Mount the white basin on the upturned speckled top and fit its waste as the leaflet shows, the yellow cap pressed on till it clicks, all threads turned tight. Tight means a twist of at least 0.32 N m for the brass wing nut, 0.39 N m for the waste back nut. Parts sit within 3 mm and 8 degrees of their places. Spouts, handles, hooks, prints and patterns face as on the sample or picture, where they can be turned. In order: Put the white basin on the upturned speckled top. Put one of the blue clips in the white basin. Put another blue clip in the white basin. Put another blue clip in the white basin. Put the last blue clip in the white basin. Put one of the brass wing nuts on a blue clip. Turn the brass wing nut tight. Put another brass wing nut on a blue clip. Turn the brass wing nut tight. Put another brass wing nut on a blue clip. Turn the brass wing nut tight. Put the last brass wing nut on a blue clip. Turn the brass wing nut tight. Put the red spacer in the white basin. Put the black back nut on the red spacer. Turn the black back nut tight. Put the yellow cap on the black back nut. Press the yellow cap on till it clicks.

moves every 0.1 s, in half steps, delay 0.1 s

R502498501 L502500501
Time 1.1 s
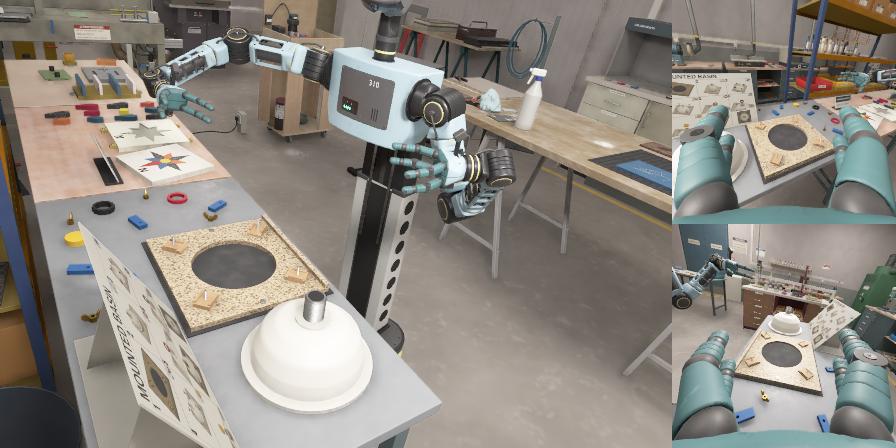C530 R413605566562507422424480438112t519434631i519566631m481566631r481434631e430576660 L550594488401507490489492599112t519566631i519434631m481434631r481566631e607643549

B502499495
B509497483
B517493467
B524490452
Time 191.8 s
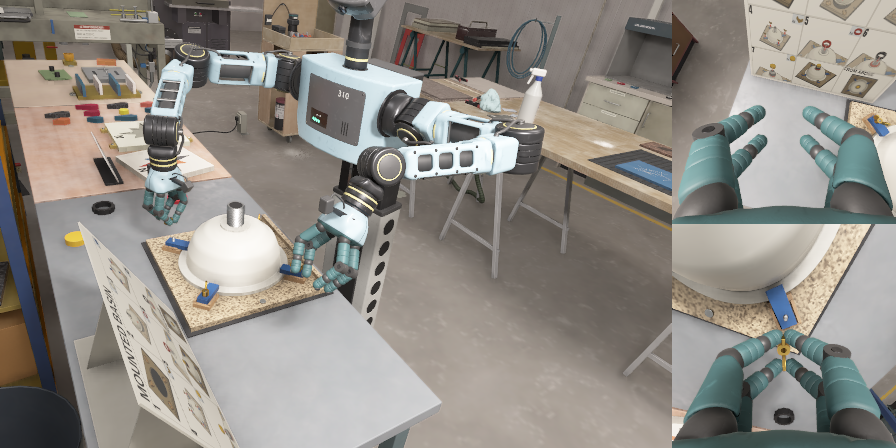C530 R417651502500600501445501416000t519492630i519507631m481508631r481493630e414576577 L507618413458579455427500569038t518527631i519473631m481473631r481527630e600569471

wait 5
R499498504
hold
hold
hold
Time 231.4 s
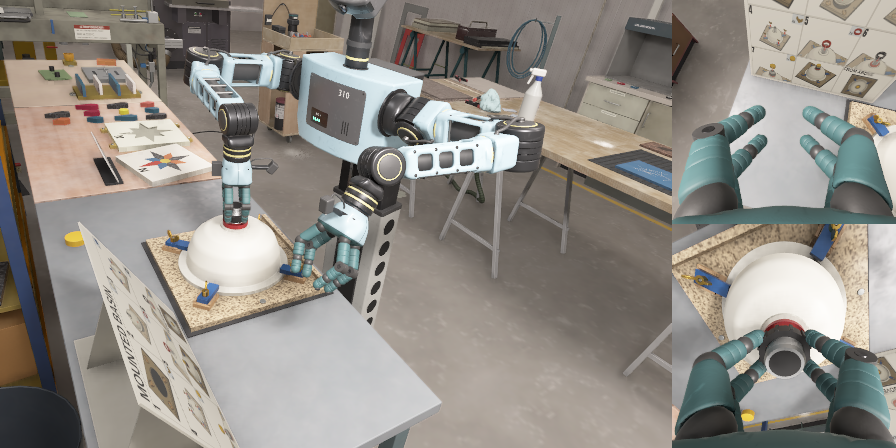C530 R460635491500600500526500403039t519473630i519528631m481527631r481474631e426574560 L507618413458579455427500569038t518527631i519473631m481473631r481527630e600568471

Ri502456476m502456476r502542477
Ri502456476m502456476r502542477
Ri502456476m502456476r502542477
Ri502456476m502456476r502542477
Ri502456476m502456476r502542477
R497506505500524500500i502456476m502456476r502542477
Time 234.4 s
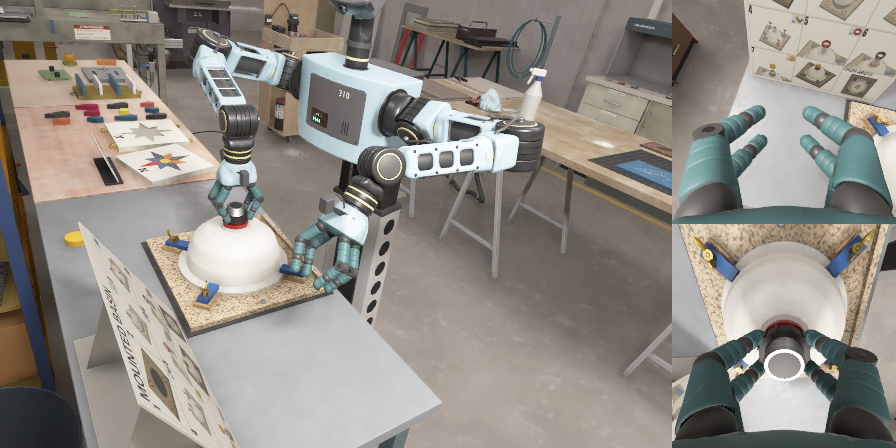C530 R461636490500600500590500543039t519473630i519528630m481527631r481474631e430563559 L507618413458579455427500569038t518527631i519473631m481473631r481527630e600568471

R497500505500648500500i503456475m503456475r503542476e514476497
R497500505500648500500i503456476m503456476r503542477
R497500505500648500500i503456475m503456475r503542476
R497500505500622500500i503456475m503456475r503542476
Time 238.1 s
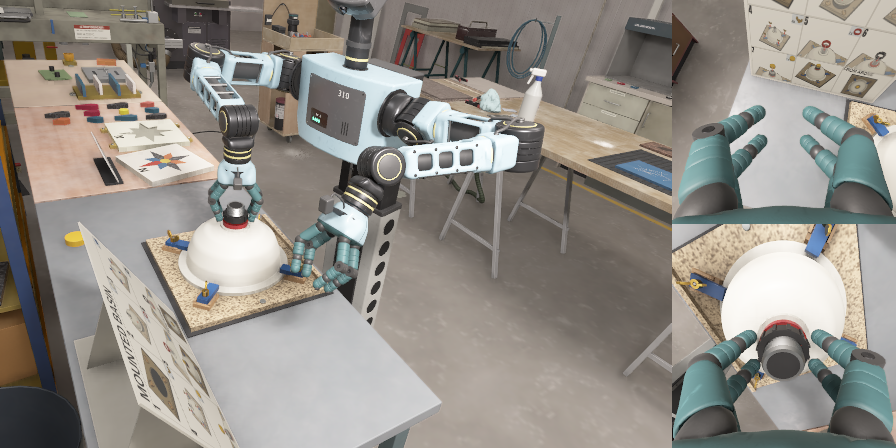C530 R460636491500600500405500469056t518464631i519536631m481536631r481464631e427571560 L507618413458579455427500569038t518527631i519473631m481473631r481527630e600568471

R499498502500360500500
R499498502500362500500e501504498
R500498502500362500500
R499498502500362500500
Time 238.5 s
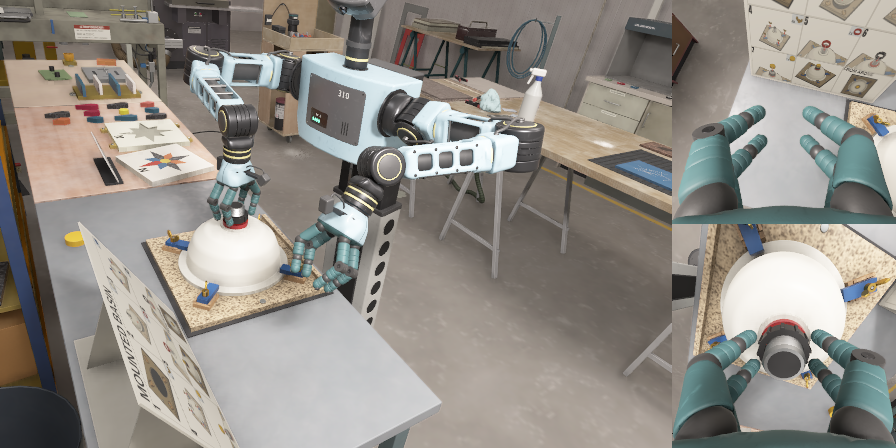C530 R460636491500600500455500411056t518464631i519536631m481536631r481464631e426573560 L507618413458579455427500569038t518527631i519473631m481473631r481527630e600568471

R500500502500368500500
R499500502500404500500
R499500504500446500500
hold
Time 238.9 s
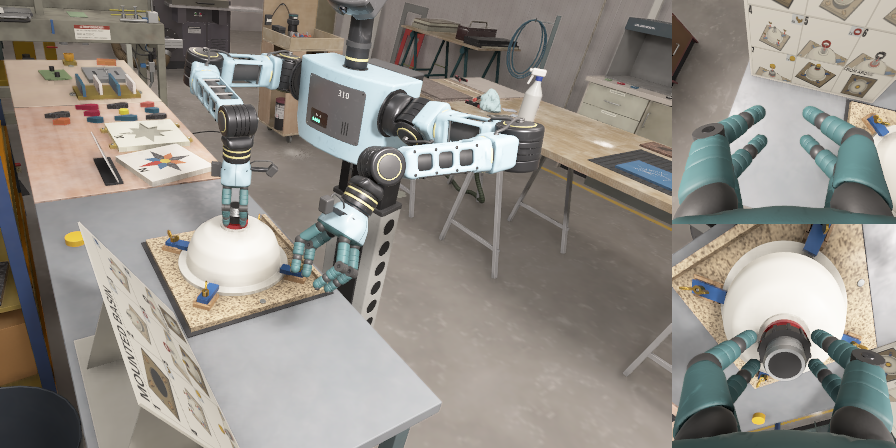C530 R460636491500600500519500402056t518464631i519536631m481536631r481464631e426574560 L507618413458579455427500569038t518527631i519473631m481473631r481527630e600568471

hold
hold
hold
R502496501t500505500i500495501m500495501r500505501
R504496501500502500500
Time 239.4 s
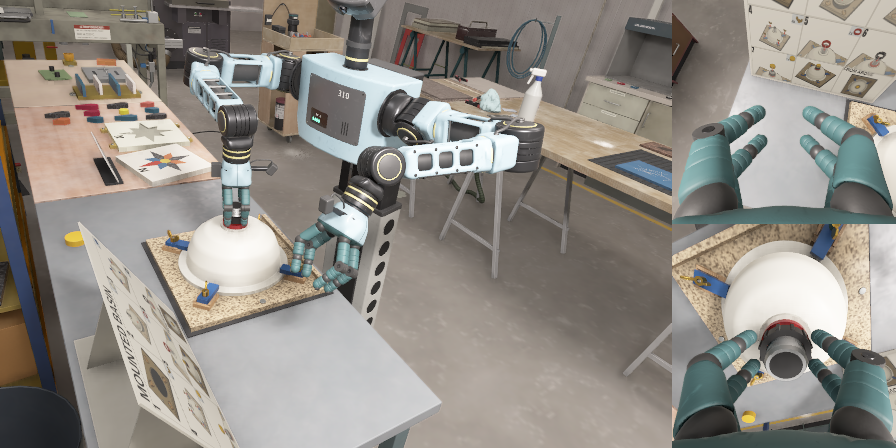C530 R460636491500600500525500403056t518464631i519536631m481536631r481464631e426574560 L507618413458579455427500569038t518527631i519473631m481473631r481527630e600568471

R504496501500504500500t500505500i500495500m500495500r500505500
R502496501500508500500t500505500i500495500m500495500r500505500
R500498502500526500500t500505500i500495500m500494500r500505500
R499498502498548500500t500501500i500495500r500505500
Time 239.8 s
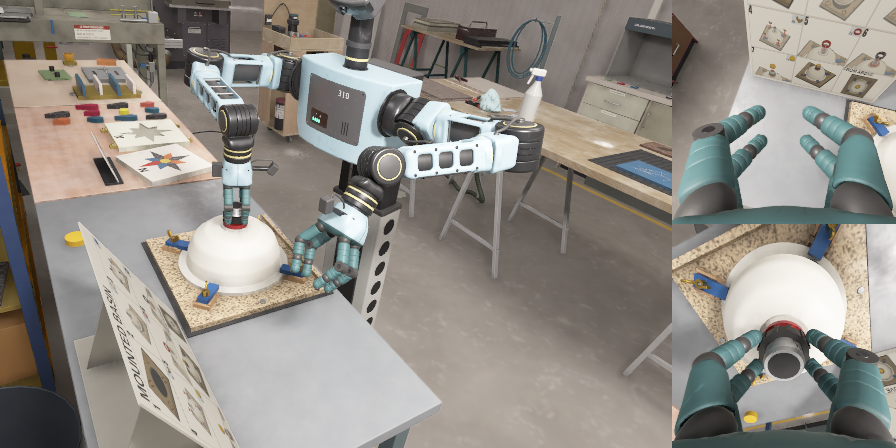C530 R461635491500600500522500402044t518470631i519530631m481531631r481470631e427574559 L507618413458579455427500569038t518527631i519473631m481473631r481527630e600568471

R499498502498582500500t500506498i500491498m500491498r500509498
R499498502500610500500t500519494i500473491m500473491r500528491
R500500502500630500500t500531488i500458479m500457479r500543479
R500498502500638500500t500533486i500454474m500454474r500547474e504488499
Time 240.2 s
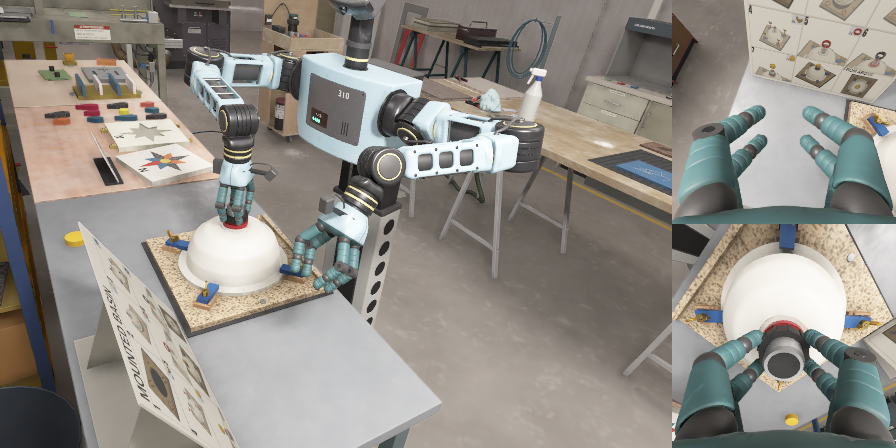C530 R461636491500600500475500403040t519472631i519528631m481528631r481472631e427573559 L507618413458579455427500569038t518527631i519473631m481473631r481527630e600568471

R500498502498640500500r500546474
R500498502498640500500
R500498502498640499500
R500498502498640499500
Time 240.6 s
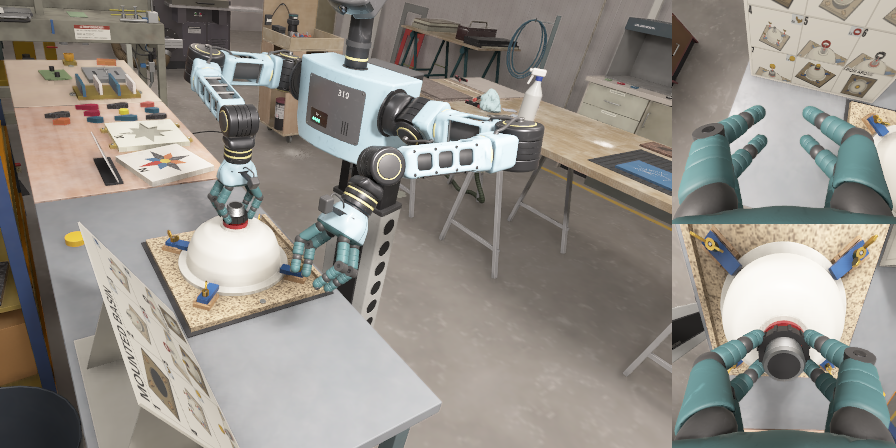C530 R461636491499600500414499449038t519473630i519527631m481527631r481473631e427572559 L507618413458579455427500569038t518527631i519473631m481473631r481527630e600568471

R499498502500642498500
R499498502500642500500
R500498502500642500500e506484499
R500498502498640500500
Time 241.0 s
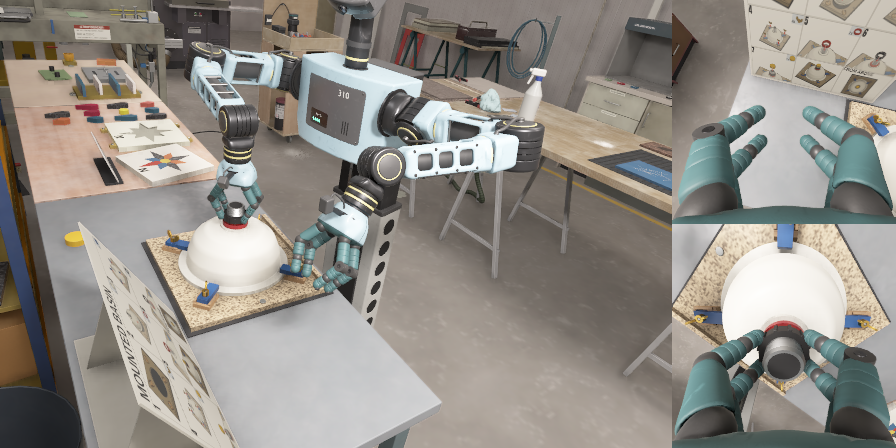C530 R461636491500600500404500526038t519473630i519527631m481527631r481473631e427571559 L507618413458579455427500569038t518527631i519473631m481473631r481527630e600568471

R499498502498640500500
R499496502498640500500
R499496502498640500500
R499498502498642500500
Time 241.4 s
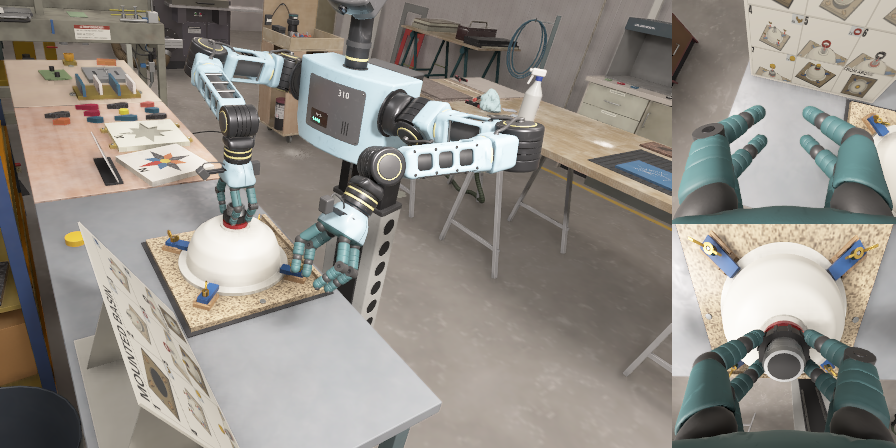C530 R461636491500600500451500587038t519473630i519527631m481527631r481473631e428568559 L507618413458579455427500569038t518527631i519473631m481473631r481527630e600568471

R499498502498642500500
R499496502498642500500
R499496502498640500500e508480498
R499496502498640500500
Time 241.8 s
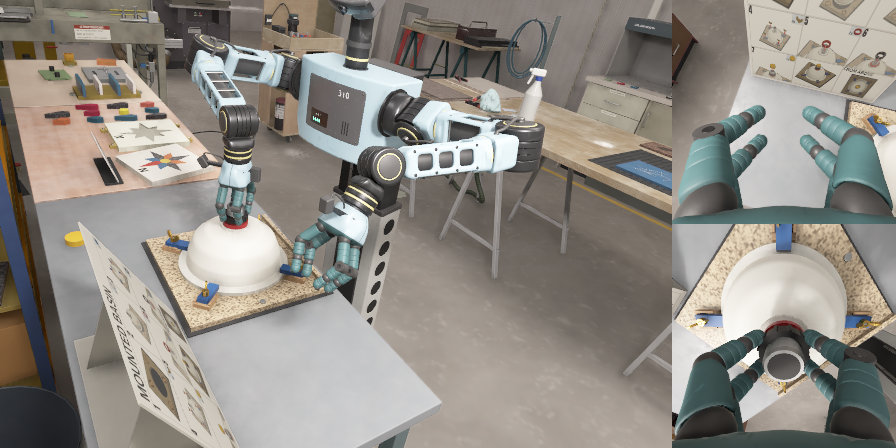C530 R461636491500600500529500596038t519473630i519527631m481527631r481473631e429566559 L507618413458579455427500569038t518527631i519473631m481473631r481527630e600568471

R499496502500640500500
R499496502500640500500
R499496502500640500500
R499496504498642500500
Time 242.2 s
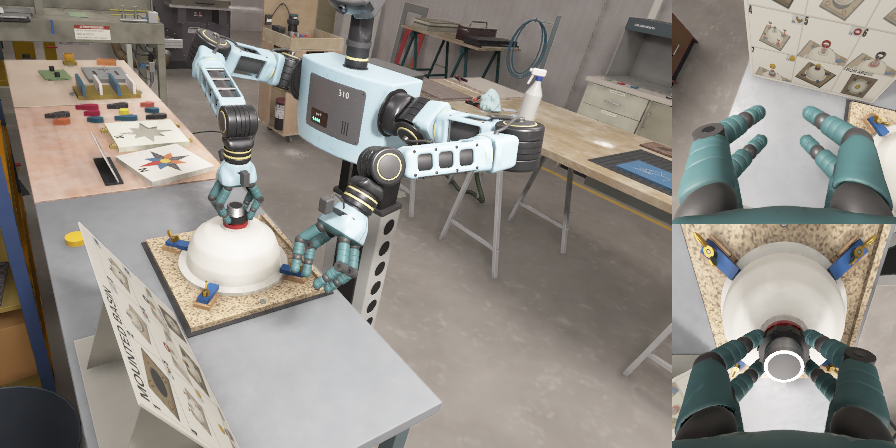C530 R461636491500600500588500547038t519473630i519527631m481527631r481473631e430563559 L507618413458579455427500569038t518527631i519473631m481473631r481527630e600568471

R499496504498642500500
R499496504500642500500
R499496502500640500500e517476496
R499496502500632500500
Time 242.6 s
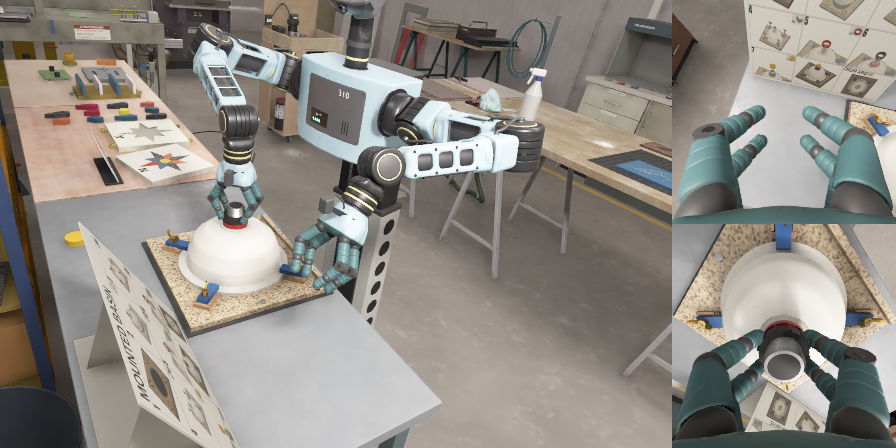C530 R461636491500600499595500469038t519473630i519527631m481527631r481473631e431561559 L507618413458579455427500569038t518527631i519473631m481473631r481527630e600568471

R500496502500596500500
R500496502500554500500
hold
hold
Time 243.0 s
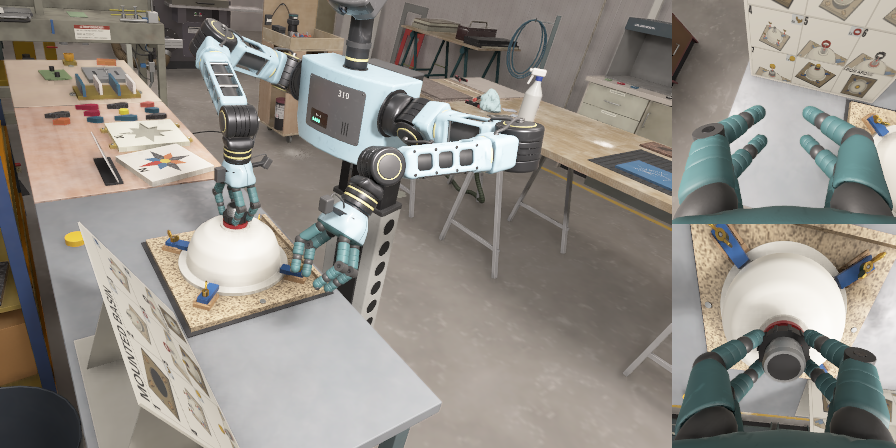C530 R461636491500600499568500427038t519473630i519527631m481527631r481473631e433557559 L507618413458579455427500569038t518527631i519473631m481473631r481527630e600568471

hold
hold
R499496504500498500500t499516495i501474491m501475491r501526491
R499496504500492500500t500501500i500501500m500501500r500501500
R500496502500468500500t500498500i500502500m500502500r500498500
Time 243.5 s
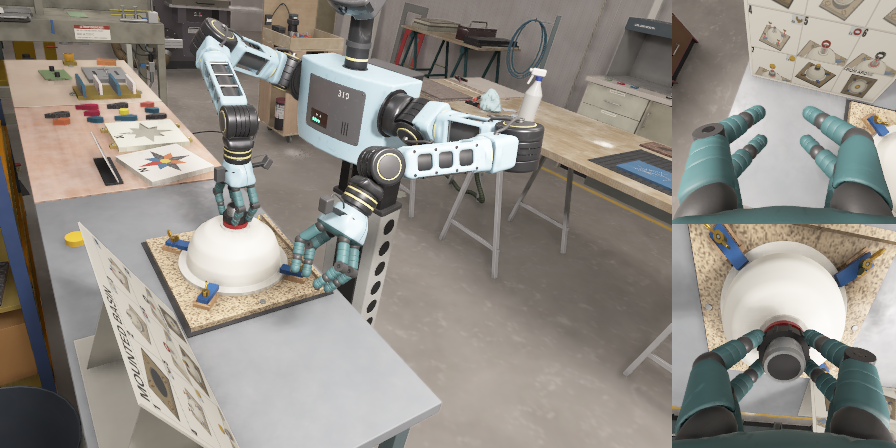C530 R461636491500600499567500426039t519473630i519528631m481527631r481473631e433557559 L507618413458579455427500569038t518527631i519473631m481473631r481527630e600568471

R500496502500440500500t500496500i500504500m500504500r500496500
R500498502500408500500t500493500i500506500m500507500r500493500
R499500504500384502500t499493501i500507500r500493500
R499500504500370502500t499495501i500504500r500495500
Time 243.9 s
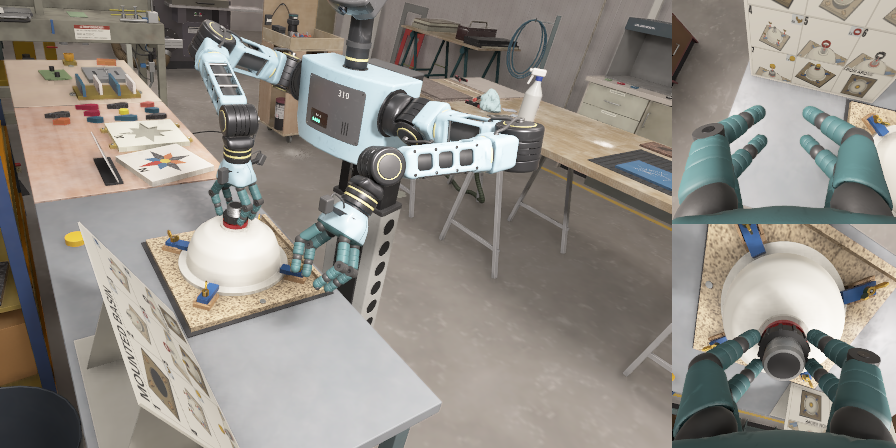C530 R461636490500600499589500454050t519467630i519533631m481533631r481467631e432558559 L507618413458579455427500569038t518527631i519473631m481473631r481527630e600568471

R499500504500364502500t499499500m500502500r500498500
R501498504500360500500
R501500504500360500500t500501500
R501500504500360500500
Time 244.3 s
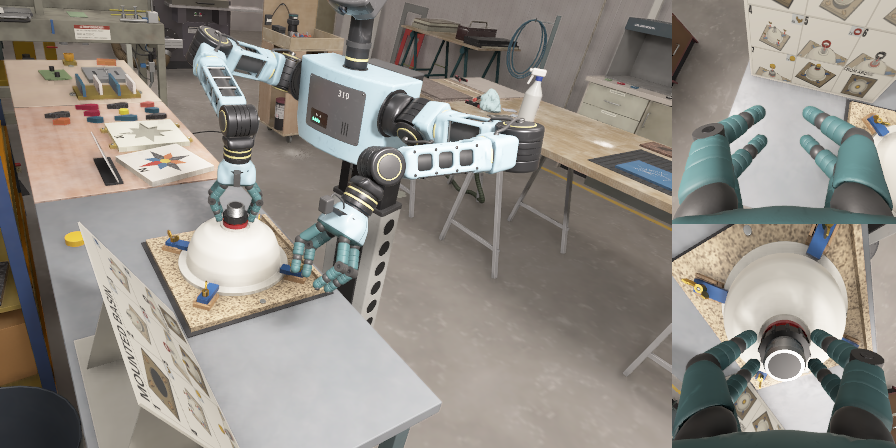C530 R461636491500600500596500529055t518464631i519536631m481536631r481464631e430562559 L507618413458579455427500569038t518527631i519473631m481473631r481527630e600568471

R500500502500362502500
R499498504500362502500
R500498502500360500500
R501498504500360500500e498512499
